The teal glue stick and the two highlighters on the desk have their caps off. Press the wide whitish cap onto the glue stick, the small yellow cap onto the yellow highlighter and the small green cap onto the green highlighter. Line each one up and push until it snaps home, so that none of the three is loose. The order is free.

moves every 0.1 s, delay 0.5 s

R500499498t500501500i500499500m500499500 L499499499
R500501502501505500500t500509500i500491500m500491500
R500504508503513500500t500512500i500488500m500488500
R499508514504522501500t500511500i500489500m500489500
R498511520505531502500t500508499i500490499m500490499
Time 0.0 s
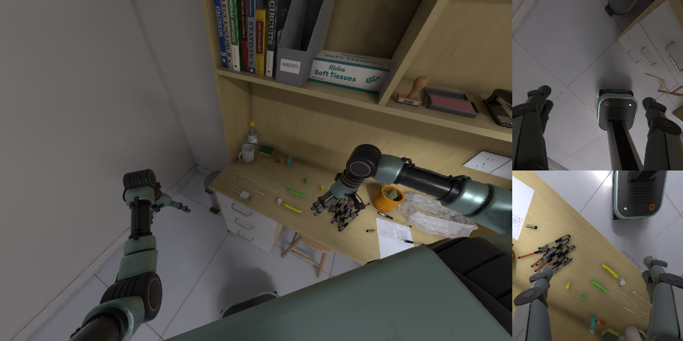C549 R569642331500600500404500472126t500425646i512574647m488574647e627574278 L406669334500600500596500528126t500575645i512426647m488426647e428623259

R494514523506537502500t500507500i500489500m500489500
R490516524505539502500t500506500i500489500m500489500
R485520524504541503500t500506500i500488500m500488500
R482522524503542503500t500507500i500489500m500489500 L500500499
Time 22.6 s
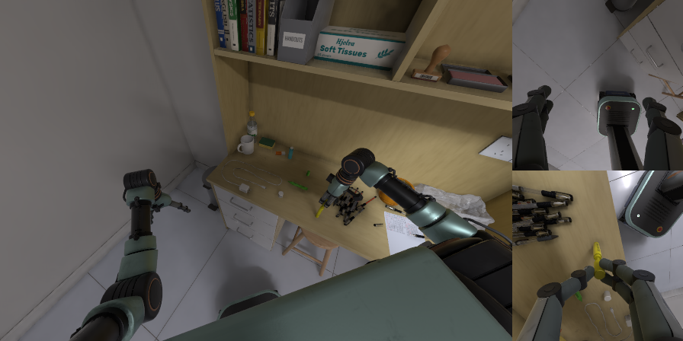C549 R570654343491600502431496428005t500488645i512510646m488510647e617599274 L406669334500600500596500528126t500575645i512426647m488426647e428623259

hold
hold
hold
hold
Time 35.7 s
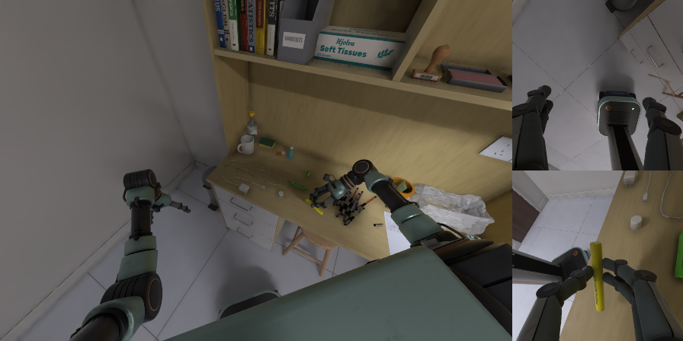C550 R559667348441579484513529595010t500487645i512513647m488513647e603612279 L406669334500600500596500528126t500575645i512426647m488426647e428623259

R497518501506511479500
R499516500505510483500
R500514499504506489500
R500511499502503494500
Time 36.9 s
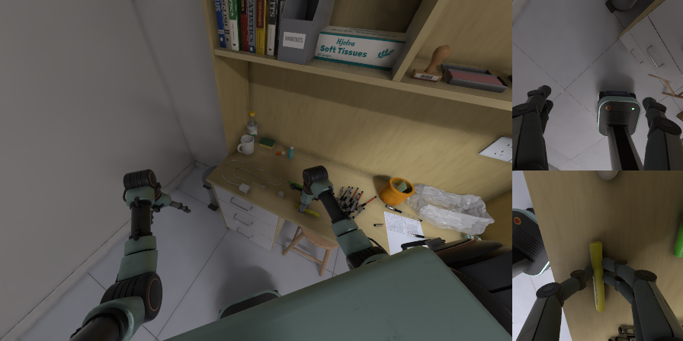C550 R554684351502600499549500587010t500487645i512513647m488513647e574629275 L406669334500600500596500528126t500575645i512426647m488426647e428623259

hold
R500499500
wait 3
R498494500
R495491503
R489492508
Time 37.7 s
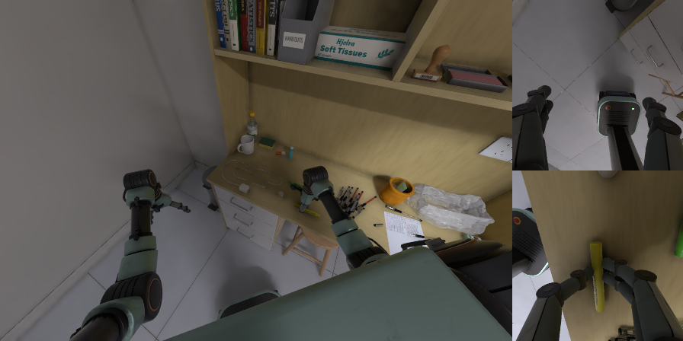C549 R554685352502600499549500587010t500487645i512513647m488513647e574628275 L406669334500600500596500528126t500575645i512426647m488426647e428623259

R485496513
R484500514
R486504511
R491505506
R496504502
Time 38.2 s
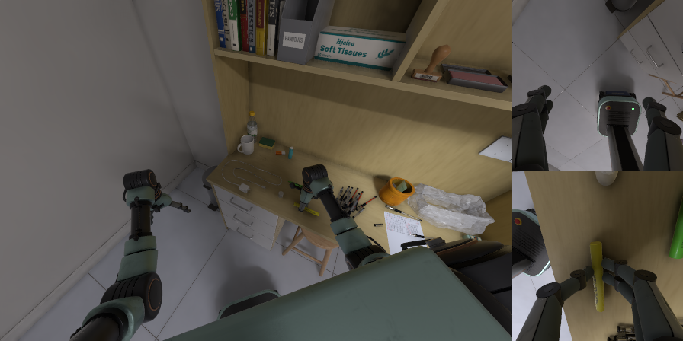C549 R552682353502600499549500587010t500487645i512513647m488513647e571628277 L406669334500600500596500528126t500575645i512426647m488426647e428623259

R500502500
hold
hold
hold
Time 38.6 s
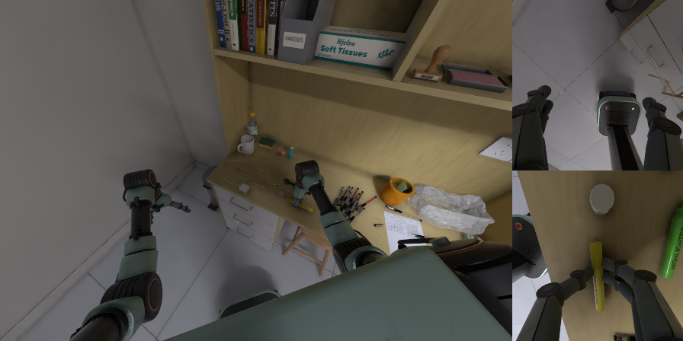C550 R546684358502600499549500587010t500487645i512513647m488513647e565628282 L406669334500600500596500528126t500575645i512426647m488426647e429623259

Rt500506498i500495498m500496498
Rt500501500i500499500m500499500
Rt500498500i500502500m500502500
Rt500497500i500503500m500503500
Rt500496500i500504500m500504500
Rt500497500m500504500
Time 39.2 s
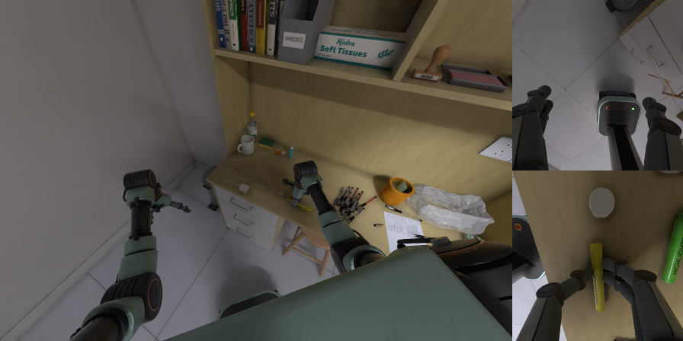C550 R546685359502600499549500587010t500487646i512513647m488513647e564628282 L406669334500600500596500528126t500575645i512426647m488426647e428623259

Ri500503500m500502500
Ri500501500
Ri500500499
hold
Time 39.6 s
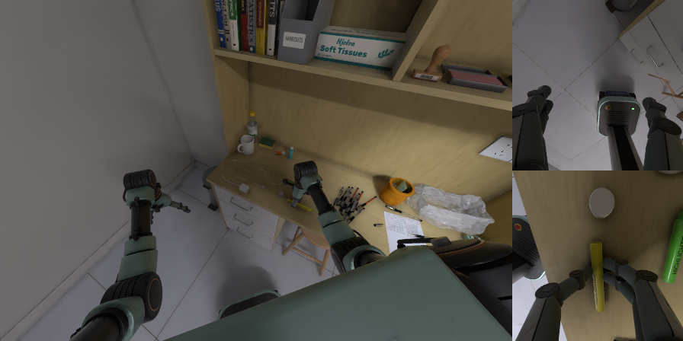C549 R546685359502600499549500587015t500484646i512516647m488516647e564628282 L406669334500600500596500528126t500575645i512426647m488426647e428623259

R500494499t500497500i500502500m500502500
R500485499i500503500
R501478507i500502500
R502474522
R504477536
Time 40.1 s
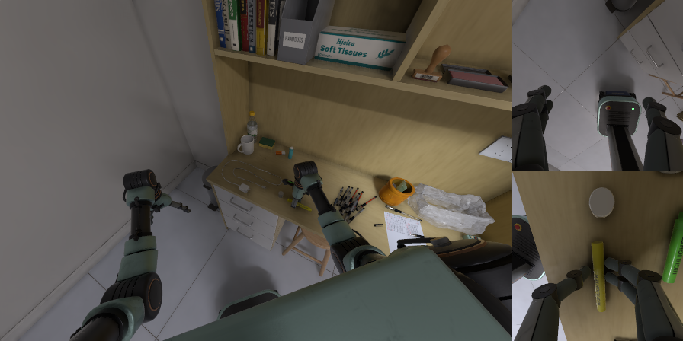C550 R546685359502600499549500587020t500481646i512518647m488518647e564628282 L406669334500600500596500528126t500575645i512426647m488426647e428623259

R505483545500499500500
R505492544
R504499540
R503504531500500499500
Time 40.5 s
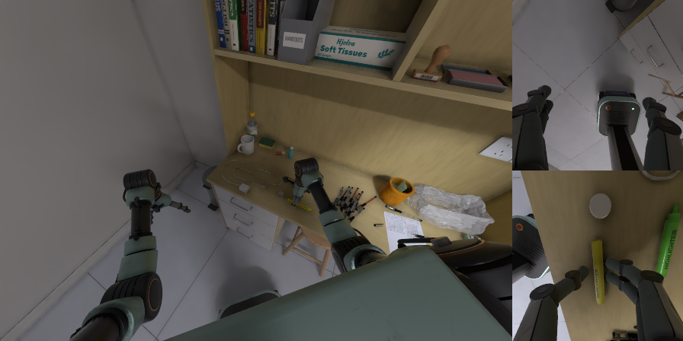C549 R547678361502600499549500587024t500479646i512520647m488520647e565626286 L406669334500600500596500528126t500575645i512426647m488426647e428623259

R501509521
R500511511
R500511504
R500508500
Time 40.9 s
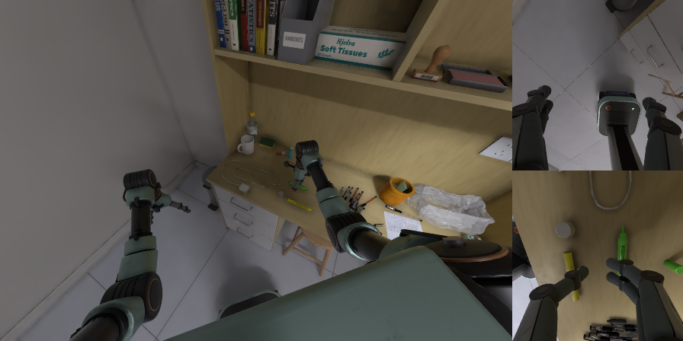C550 R549673379502600498548500587025t500478646i512520647m488520647e560617303 L406669334500600500596500528126t500575645i512426647m488426647e428623259

R500503499
hold
hold
R500504499
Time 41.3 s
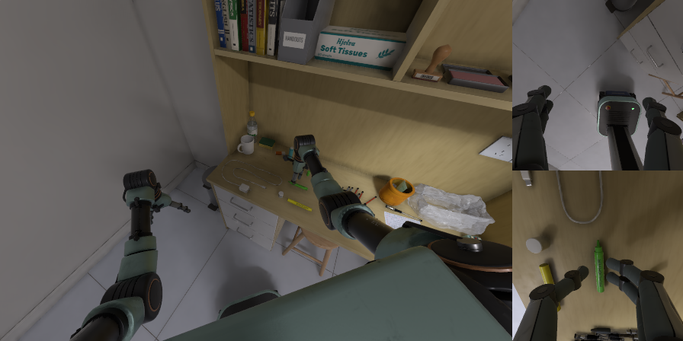C550 R549677388503600498548501588025t500478646i512520647m488520647e557611310 L407669334500600500596500528126t500575645i512426647m488426647e429623258

R500510499
R500512499500499500500
R500511499
R500508499
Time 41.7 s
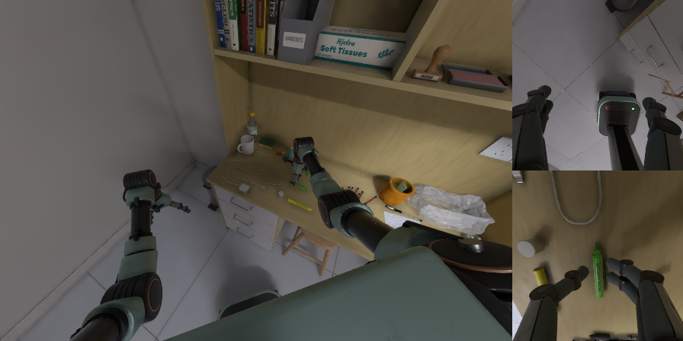C550 R549679388503600498548500588025t500478646i512520647m488520647e557611310 L406669334500600500596500528126t500575645i512426647m488426647e428623259

R500504498
R500500499
Rt500505500i500496500m500495500
Rt500506500i500495500m500494500
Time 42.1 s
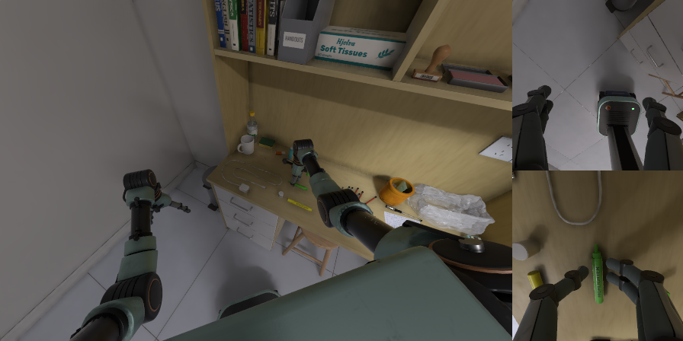C550 R549683388503600498548500588025t500478646i512520647m488520647e556610311 L406669334500600500596500528126t500575645i512426647m488426647e428623259

Rt500506500i500495500
Rt500506500i500495500m500494500
Rt500506500i500495500m500494500
Rt500501500i500498500m500499500
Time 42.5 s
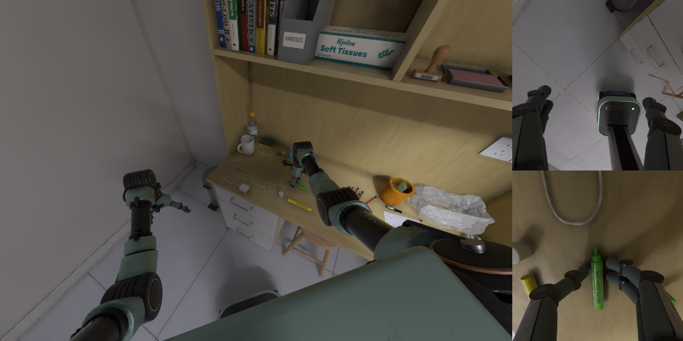C550 R549685388503600498548500588023t500479646i512520647m488520647e556610312 L406669334500600500596500528126t500575645i512426647m488426647e428623259

Rt500505498i500497499m500496498
Rt500509495i500494497m500493496
Rt500513494i500492496m500491496
R500500498t500512495
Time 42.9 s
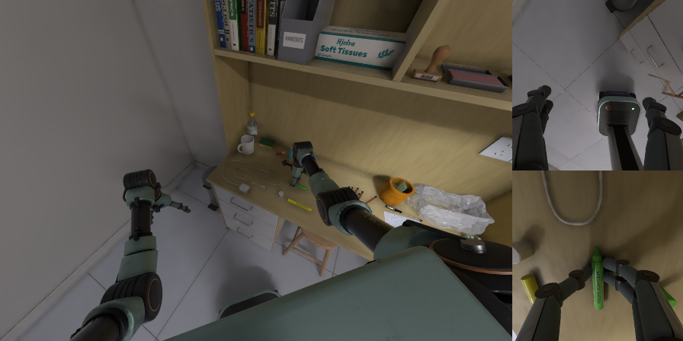C549 R549685388503600498548500588012t500485647i512515647m488514648e556610312 L406669334500600500596500528126t500575645i512426647m488426647e429623259

Ri500492497m500491497
hold
hold
R501491499501500501500
R502482499502500504500
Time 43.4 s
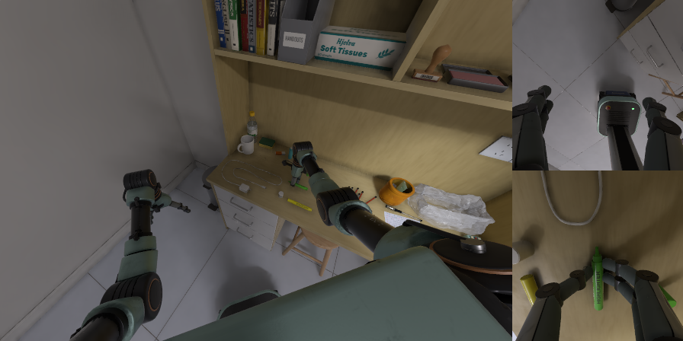C550 R549685388503600498548500588011t500486645i512514646m488513647e556610311 L406669334500600500596500528126t500575645i512426647m488426647e428623259

R506472501504499511500
R510467502506497518500
R510466501508497522500
R506469499509497524500
R503474498510498524500
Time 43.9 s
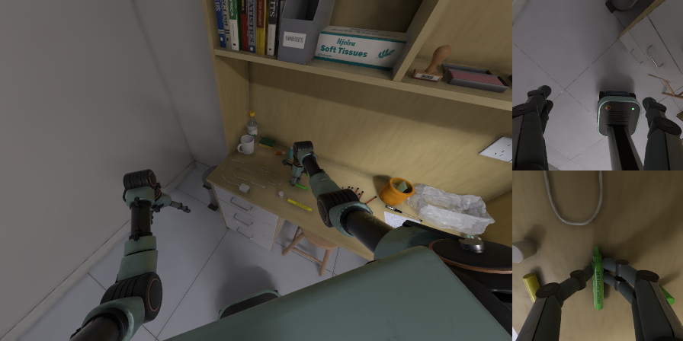C550 R550682388501600500548500588011t500486645i512514646m488514647e558611309 L407669334500600500596500528126t500575645i512426647m488426647e429623258

R501477497511499524500
R498483496512500524500
R496487495513501524500
R494492495513502524500
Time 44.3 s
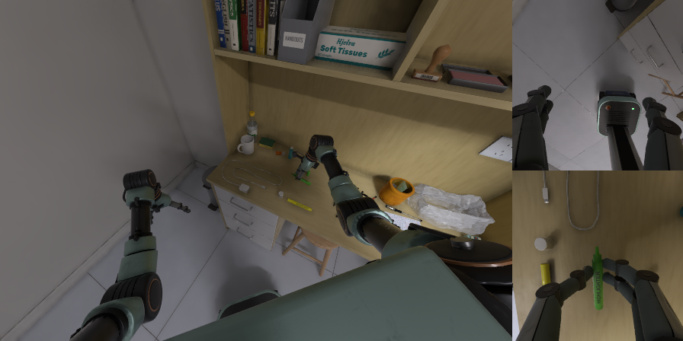C550 R552669389472595510544504590011t500486645i512514646m488514647e574613304 L406669334500600500596500528126t500575645i512426647m488426647e428623259

R493495495513503524500
R493500494514505523500
R493503494514506522500
R493506495514506521500
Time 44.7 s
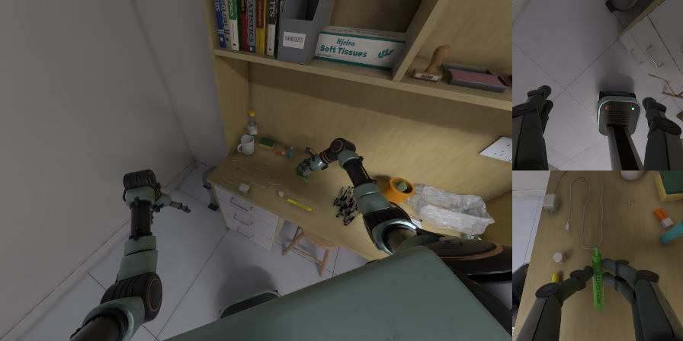C550 R551661388442577525542503591011t500486645i512514646m488514647e589613294 L406669334500600500596500528126t500575645i512426647m488426647e428623259

R493509496514507521500
R494513496514508520500
R495515497514509519500
R497514498512509515500
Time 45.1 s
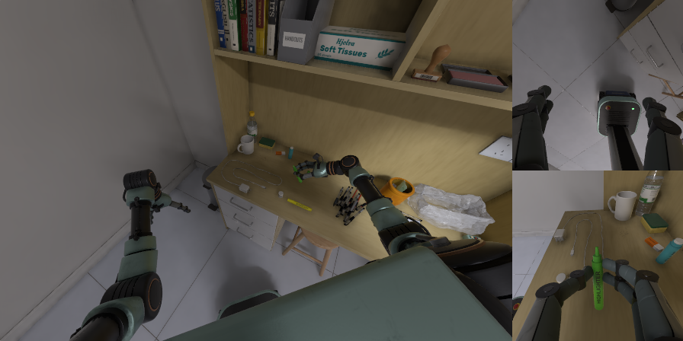C550 R548660387423548542547499588011t500486645i512514646m488514647e594616285 L406669334500600500596500528126t500575645i512426647m488426647e428623259

R498512499509507511500
R499508499505503506500
R499505499
R500503499
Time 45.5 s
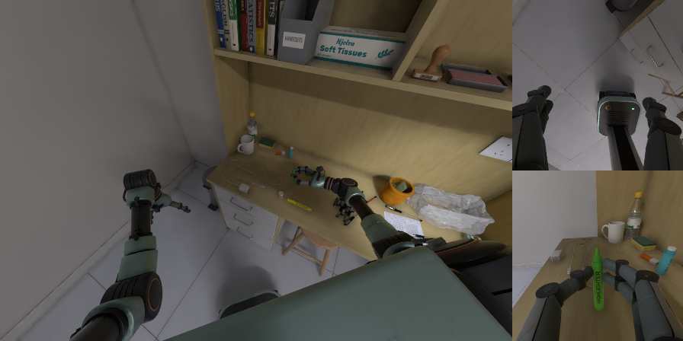C549 R546665386419515557557498582011t500486645i512514646m488514647e587621282 L406669334500600500596500528126t500575645i512426647m488426647e428623259

R500502499
hold
hold
hold
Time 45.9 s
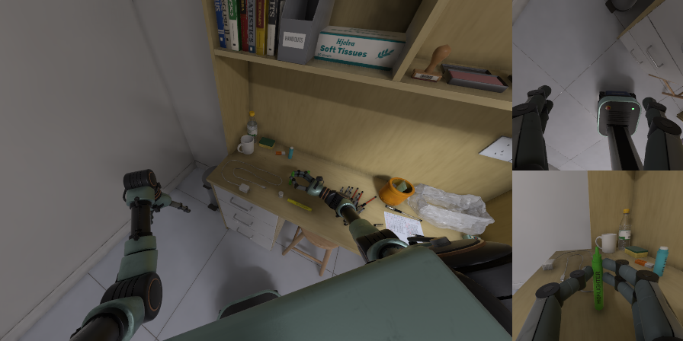C550 R545670386422501563563498578011t500486645i512514646m488514647e581622286 L406669334500600500596500528126t500575645i512426647m488426647e428623259

Rt500505498i500496499m500495498
Rt500499500i500499500m500499500
Rt500498500i500501500m500502500
Rt500498500i500503500m500503500
Rt500498500i500504500m500504500
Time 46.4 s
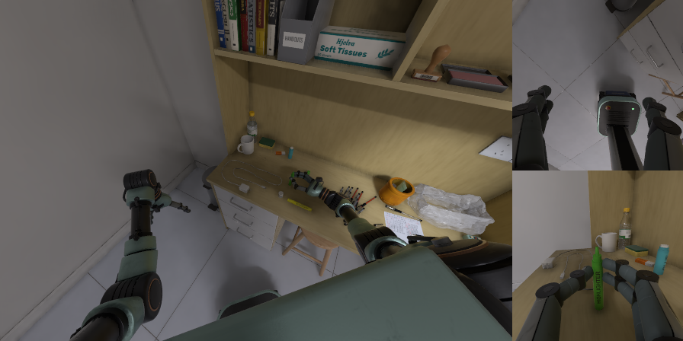C550 R545671386422502562562497578011t500486645i512514646m488514647e580622287 L406669334500600500596500528126t500575645i512426647m488426647e428623259

hold
Rt500498500i500501500
hold
R503496496t500497500i500502500m500502500
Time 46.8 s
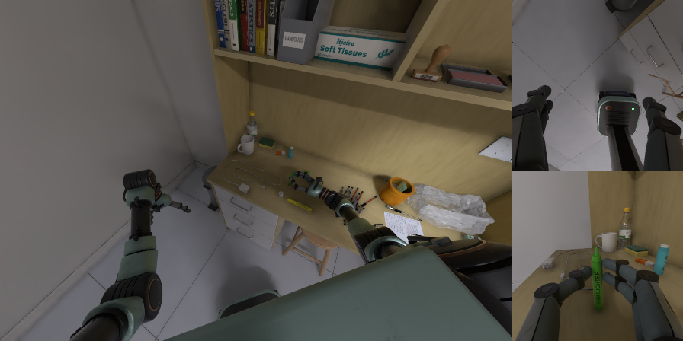C550 R545671386422502562562497578015t500483646i512515646m488515647e580622287 L406669334500600500596500528126t500575645i512426647m488426647e428623259

R510492491
R516488487505497493500
R518486488513490481500
R518487494520483471500
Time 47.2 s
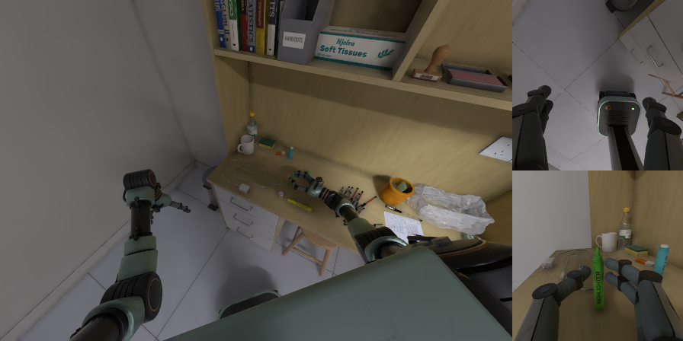C550 R545671386422502562562497578020t500481646i512518647m488518647e580622287 L406669334500600500596500528126t500575645i512426647m488426647e428623259

R517490502523479466500
R516492510525477463500
R516494514526477463500
R516495517526476463500
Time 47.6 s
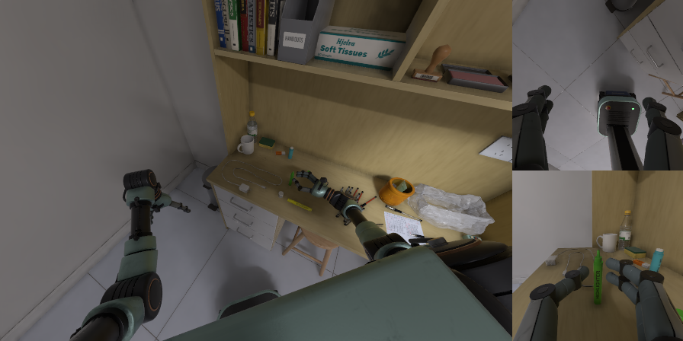C549 R551667382419507558556483581024t500479646i512520647m488520647e588621282 L406669334500600500596500528126t500575645i512426647m488426647e428623259

R516496519525474463500
R515498521523474463500
R514500522522473462500
R512503521521473463500
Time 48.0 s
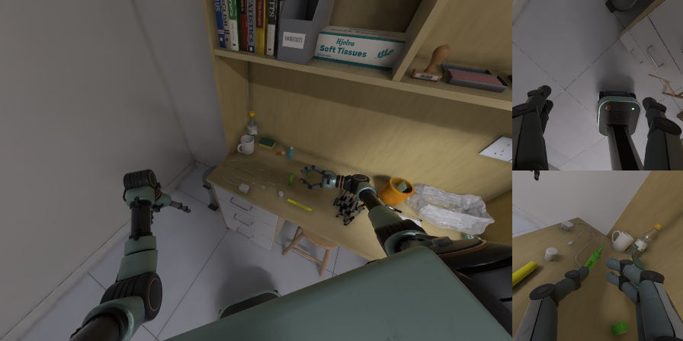C550 R558665385414534537508436576024t500479646i512520647m488520647e592613291 L406669334500600500596500528126t500575645i512426647m488426647e428623259

R511505519518473463500
R509507517516473463500
R506508515514475464500
R503510510511477466500
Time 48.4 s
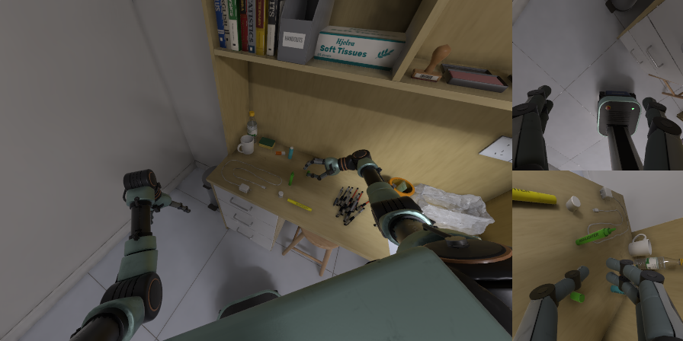C550 R565665394430567524444428540024t500479646i512520647m488520647e588605305 L406669334500600500596500528126t500575645i512426647m488426647e428623259

R501509506509481470500
R501509502506486478500
R500509499503492486500
R500507499501496493500
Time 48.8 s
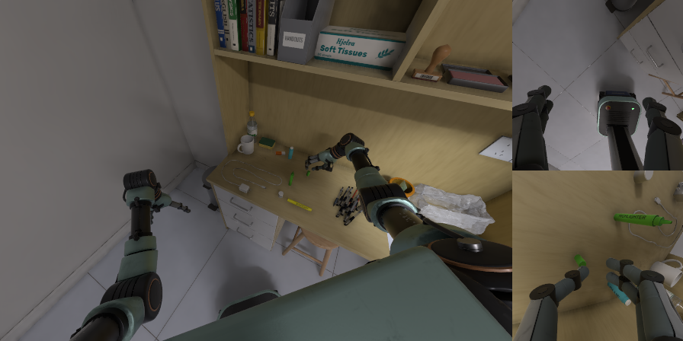C550 R570669402464591522407464495024t500479646i512520647m488520647e580604311 L406669334500600500596500528126t500575645i512426647m488426647e428623259

hold
hold
hold
hold
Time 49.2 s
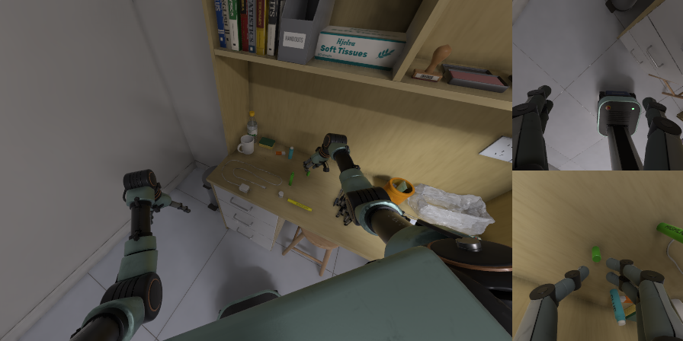C550 R571673404490596526404498473024t500479646i512520647m488520647e574608310 L406669334500600500596500528126t500575645i512426647m488426647e428623259

hold
R500505498
R500512498
R499515498501501500500
R499513498
R499509498500500500500
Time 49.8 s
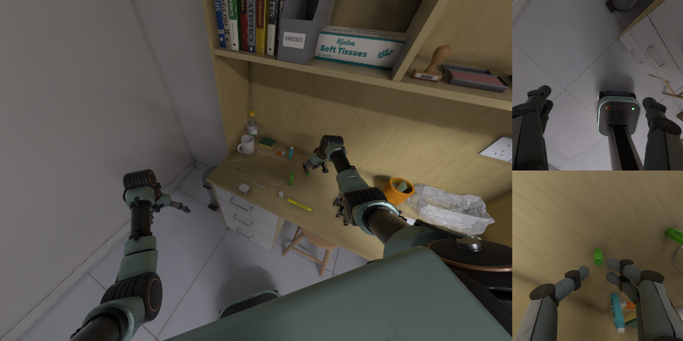C550 R571675404492596526404500471024t500479646i512520647m488520647e573608310 L406669334500600500596500528126t500575645i512426647m488426647e428623259

R499505499
hold
hold
hold
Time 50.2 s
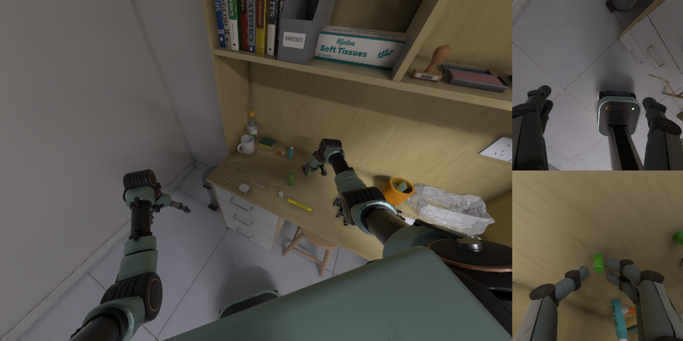C550 R571681404492596526404500472024t500479646i512520647m488520647e572608310 L406669334500600500596500528126t500575645i512426647m488426647e428623259

Rt500506500i500495500m500494500
hold
Rt500506500i500495500m500494500
Rt500506500i500495500m500494500
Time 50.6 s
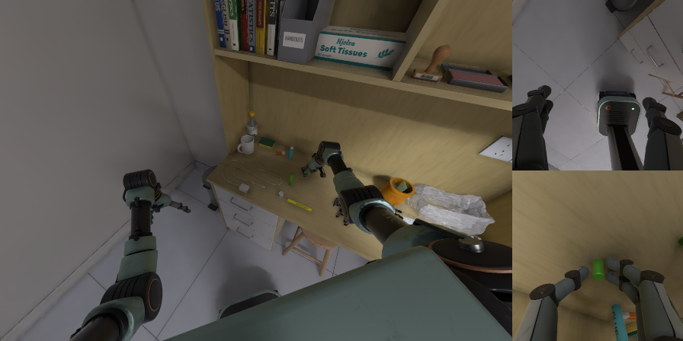C550 R571682404492596526404500472024t500479646i512520647m488520647e571607311 L406669334500600500596500528126t500575645i512426647m488426647e428623259

Rt500506500i500495500m500494500
Rt500503500i500495500m500494500
Rt500503499i500499500m500497499
Rt500507497i500496498m500495497
Rt500511495i500494497m500493496
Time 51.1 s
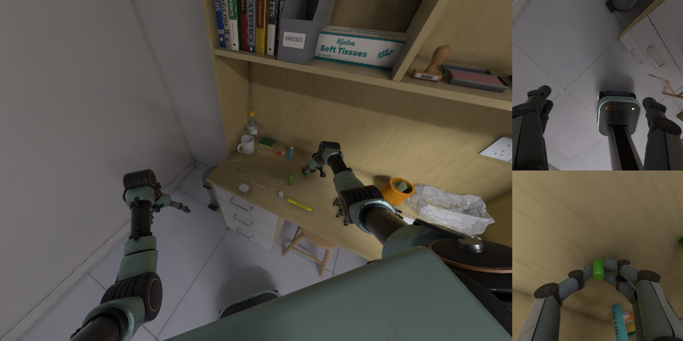C550 R571682404492596526404500472012t500485646i512515647m488514647e571607311 L406669334500600500596500528126t500575645i512426647m488426647e428623259

Rt500511495i500492497m500492496
Rt500511495i500492497m500492497
Rt500510496
hold
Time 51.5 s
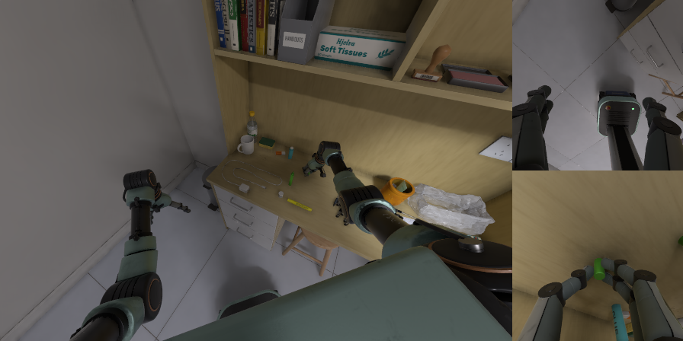C550 R571682404492596526404500472009t500487647i512513647m488512648e571607311 L406669334500600500596500528126t500575645i512426647m488426647e428623259

Rm500492497
hold
hold
hold
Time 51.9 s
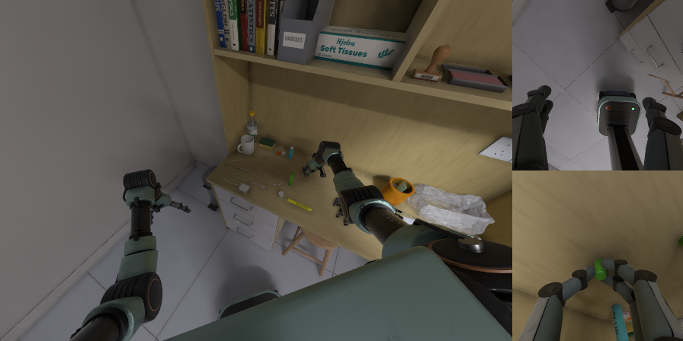C550 R571682404492596526404500472005t500489645i512513647m488510646e571607311 L406669334500600500596500528126t500575645i512426647m488426647e428623259

R500498498
hold
hold
hold
R499490498
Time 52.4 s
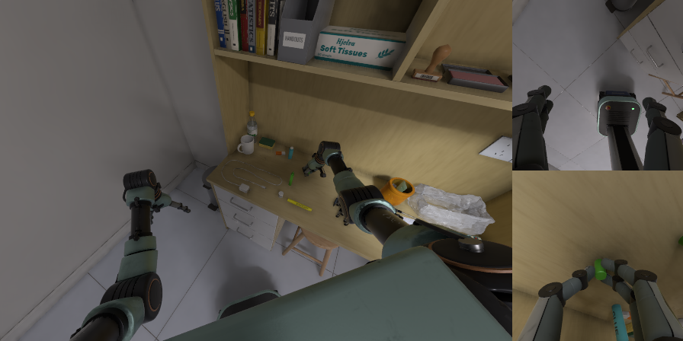C550 R571682404492596526404500472005t500489645i512513647m488510646e571607311 L406669334500600500596500528126t500575645i512426647m488426647e428623259

R497480497
R490468494498500500500
R481460489496499501500
R473456485496499501500
R468459482496500501500
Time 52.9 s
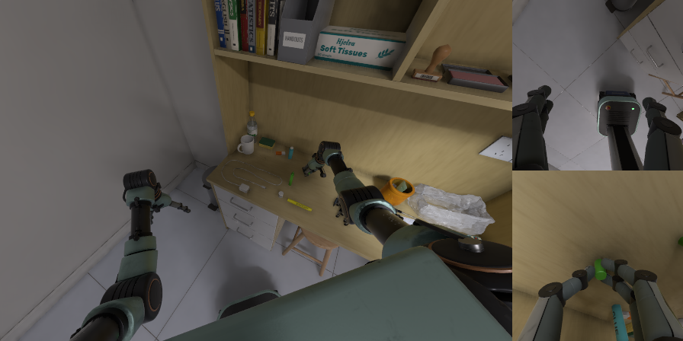C550 R571682404492596526404500472005t500489645i512513647m488510646e572608311 L406669334500600500596500528126t500575645i512426647m488426647e428623259

R463463481496500501500
R462467480495500500500
R466477482495500500500
R471486485496500500500
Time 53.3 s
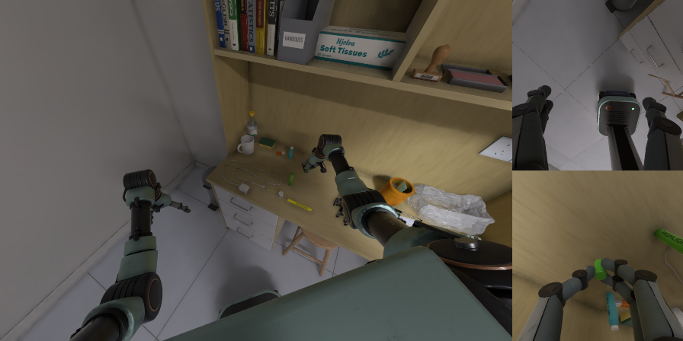C550 R566668401491597523404498471005t500489645i512513647m488510646e573610307 L406669334500600500596500528126t500575645i512426647m488426647e428623259

R480496489497500500500
R490503494
R497505498
hold
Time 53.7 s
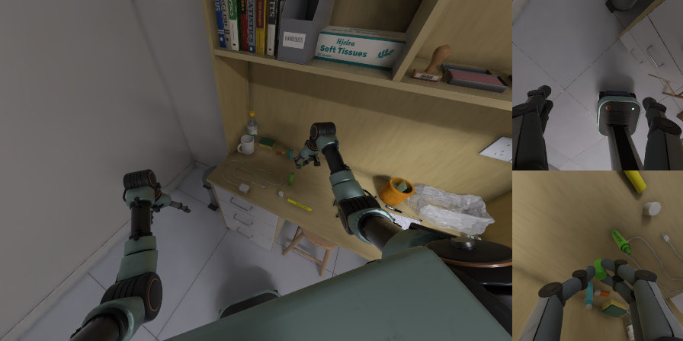C550 R551654394491598517404496472005t500489645i512513647m488510646e567613306 L406669334500600500596500528126t500575645i512426647m488426647e428623259

R500500499
hold
hold
R502500496
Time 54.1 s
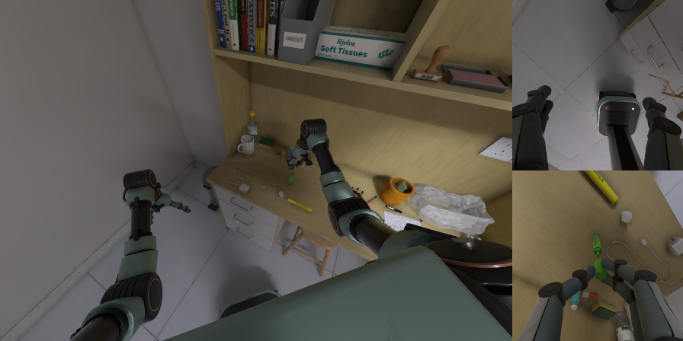C550 R544653390491599514404495472005t500489645i512513647m488510646e564614306 L406669334500600500596500528126t500575645i512426647m488426647e429623259

R504501493
R503503494
R501506497
R500507499
R499506499
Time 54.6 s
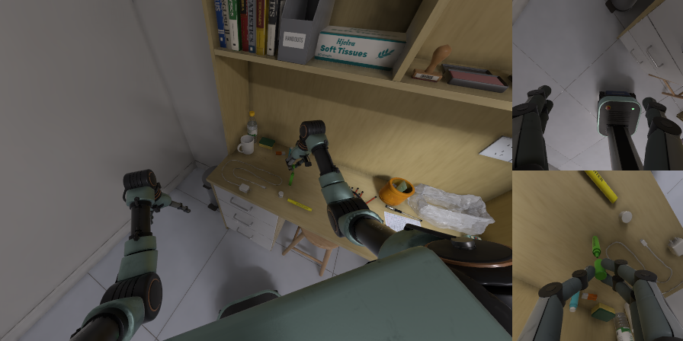C550 R544654390491599514404495472005t500489645i512513647m488510646e564615305 L406669334500600500596500528126t500575645i512426647m488426647e428623259

R499504499
hold
hold
hold
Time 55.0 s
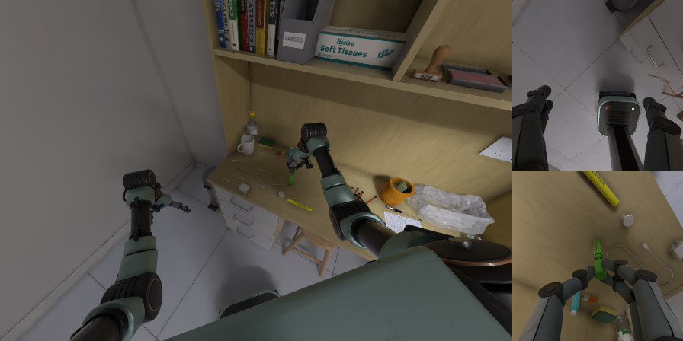C550 R545656388491599514404495472005t500489645i512513647m488510646e565616304 L406669334500600500596500528126t500575645i512426647m488426647e428623259

R500499499
R501500499
R501501499
R501503499
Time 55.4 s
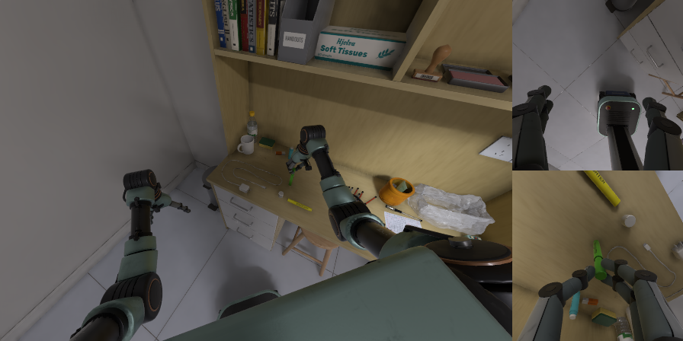C550 R545658388491599514404495472005t500489645i512513647m488510646e564616303 L406669334500600500596500528126t500575645i512426647m488426647e428623259

R500503499
R500504499
R500506499
R500499499
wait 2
